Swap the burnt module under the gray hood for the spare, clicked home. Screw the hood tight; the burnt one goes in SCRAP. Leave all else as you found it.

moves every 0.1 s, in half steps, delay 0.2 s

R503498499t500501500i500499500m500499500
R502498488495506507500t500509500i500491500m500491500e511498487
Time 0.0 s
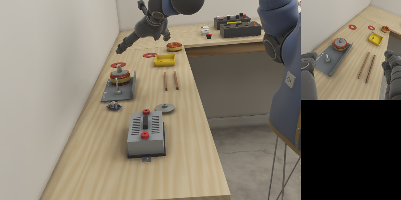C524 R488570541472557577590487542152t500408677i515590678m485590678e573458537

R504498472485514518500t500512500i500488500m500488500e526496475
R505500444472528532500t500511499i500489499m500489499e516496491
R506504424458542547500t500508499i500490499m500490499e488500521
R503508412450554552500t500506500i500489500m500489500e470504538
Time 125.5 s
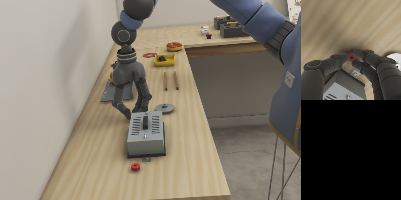C524 R476615495499600499580501560009t500482676i515515677m485513678e519497591

R504442499500410500500e542454489
R506440496500404500500e543454486
R508448490500402500500e540458482
R512458485500402500500e536462477
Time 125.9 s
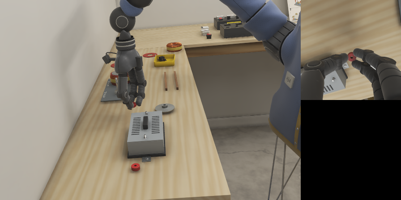C524 R477607495499600499542501591009t500482676i515515677m485513678e527489590

R517466476500404500500e533466473
R524476468500402500500e529468466
R529486459500404500500e524472462
R531492454499404502500e521476459
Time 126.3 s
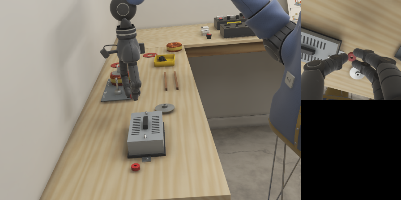C524 R479598492500600499473501596009t500482676i515515677m485513678e535480585

R532496450498404499500e513484462
R531498454498410499500e494502475
R527502459498420499500e490504480
R521512471500444500500e491504482
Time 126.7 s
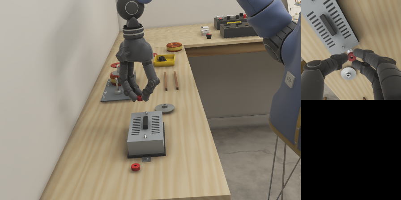C524 R486596482500600499413501548009t500482676i515515677m485513678e541474576

R515516482500468500500
R507512492500486500500
R503504499
hold
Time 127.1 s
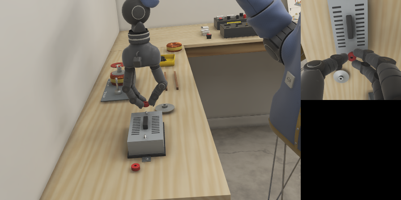C524 R489599477500600499401500514009t500482676i515515677m485513678e539475572

hold
R503508499
R501520498
R500524500
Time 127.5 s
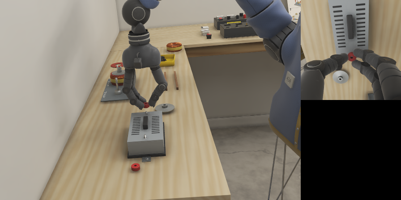C524 R489599477500600499401500514009t500482676i515515677m485513678e539475572

R501518498
R503508499
hold
hold
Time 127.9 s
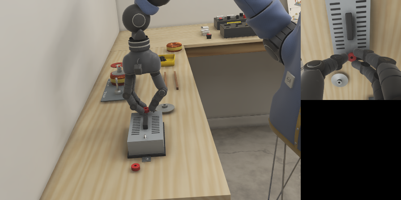C524 R489604477500600499401500514008t500482676i515515678m485512678e537477572

R503502499
hold
R503496499
R502494501
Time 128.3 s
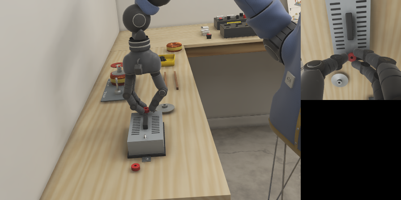C524 R489604477500600499401500514008t500483676i515515677m485512677e537477572

hold
R504500501
R504504501
R503506499
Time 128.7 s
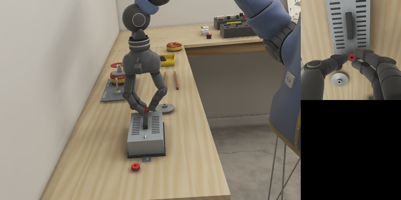C524 R489603477500600499401500514008t500483676i515515678m485512678e537477572

hold
hold
R503500497499528502500
R501500496499558502500
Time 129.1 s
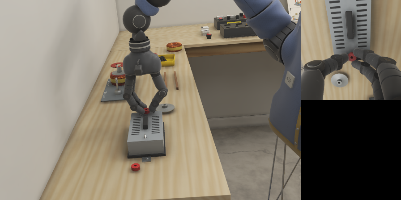C524 R489604477500600499401500514008t500483676i515515677m485512678e536477572

R501500496500584500500e475520510
R502502494500596500500
R500502494502602501500
R499500496502604501500
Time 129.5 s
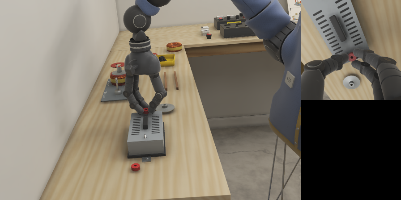C524 R489604477500600499412500548008t500483676i515515678m485513678e534479574

R499500496500606500500e471530509
R499500496500604500500
R499500497500604500500
R499500497502604501500e472528507
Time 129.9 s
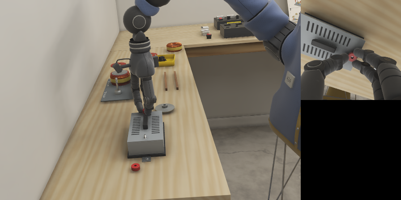C524 R488604477499600499476501597008t500484676i515515678m485513678e528485577

R501502498502604501500
R500500500503606499500e475526506
R500500500501604498500
R502502501500604500500e476528508
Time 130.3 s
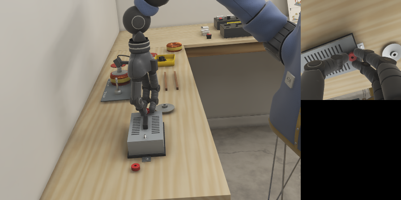C524 R488604477499600499549501587008t500484676i515516678m485513678e523490579

R501502503502604501500
R502500501503604499500
R504502501501604498500e478528507
R504502501500604500500
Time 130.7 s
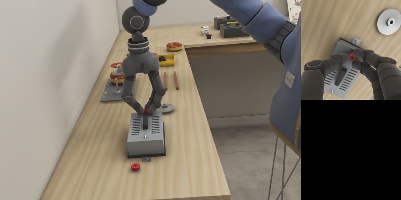C524 R487604477499600499592501539008t500483676i515515678m485513678e518495581

R506500502502606501500
R506502502503602499500e480526508
R506502502501600498500
R508500501500598500500
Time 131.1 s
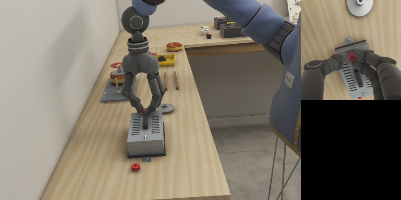C524 R487604478499600500590500457008t500483676i515515678m485513678e514500582

R508502501500598500500e483524507
R508502501501598498500e486520504
R509500499501596498500e486520504
R509502499501592498500e502498501
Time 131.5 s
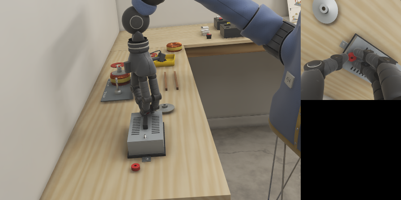C524 R487604478499600499549500413008t500483676i515515678m485513678e511505584

R509502499501590498500e506490500
R510500497500590500500i500493498m500493497e497506501
R510502497500594500500e486522504
R510502497500596500500t500507497i500494498m500493497e484522503
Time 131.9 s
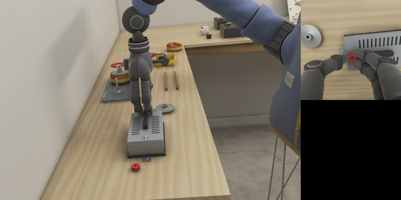C524 R488604478500600499476499403008t500483676i515515678m485513678e512504584

R508500494501590498500t500503499i500497499m500497499e500498500
R508498494501576498500t500499500i500500499m500501500e498502499
R508494496500528500500t500498500i500501499m500502500
R503492497500468500500t500496500i500502499m500502499
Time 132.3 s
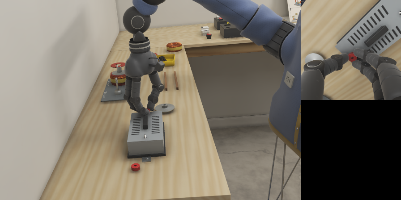C524 R488604478500600499422499438009t500483676i515516678m485514678e511506585

R503490499500426500500t500495500i500503500m500502499
R501490498500408500500i500505500m500507499e513480498
R501492498500400500500t500497501i500504501m500507500e516478497
R500494500500400500500m500505500e516480497
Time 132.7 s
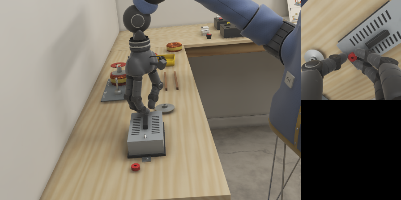C524 R489603478500600499440499420017t500479676i515519677m485518678e511505584

R498498499500398500500m500501500
R498498499500398500500t500499500m500499500e514482496
R499498497498400499500
R499496497499400502500e517478493
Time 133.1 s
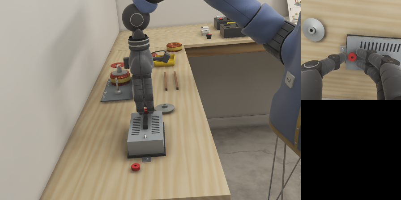C524 R488603478500600500509500400023t500477677i515522678m485524678e515500583

R499496496499398502500
R501498496500398500500e517476489
R501498496500400500500
R501498496499400502500
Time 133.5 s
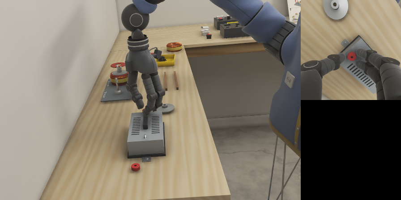C524 R488603478500600500574500433024t500476676i515522678m485523678e519495581

R501498496499402502500e519480490
R501496496500400500500
R502496494500400500500e522476486
R502496494500398500500
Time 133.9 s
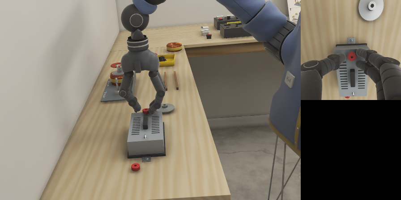C524 R487603478499600500600501498024t500476676i515522678m485523678e523490579

R503498497499398502500
R503498497499396502500e523478489
R505498498500396500500
R506496496500394500500e527474484
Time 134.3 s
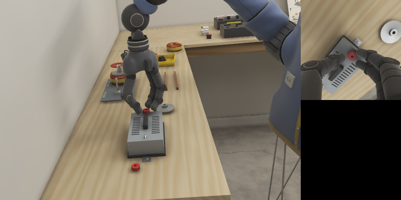C524 R487603477499600500575501567024t500476676i515522678m485523678e527485576

R505496498500396500500
R506496500500394500500
R504498499500394500500e528478487
R504498499498396499500
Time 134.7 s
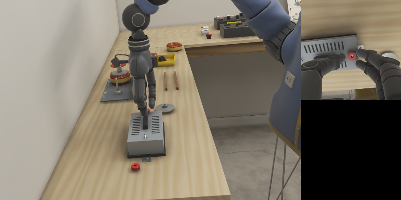C524 R488603476499600500507500600024t500476676i515522678m485523678e534479573

R504498499498394499500
R504500499499394502500e527476482
R504502499499396502500
R504504499500396500500t500502500i500497500m500498500
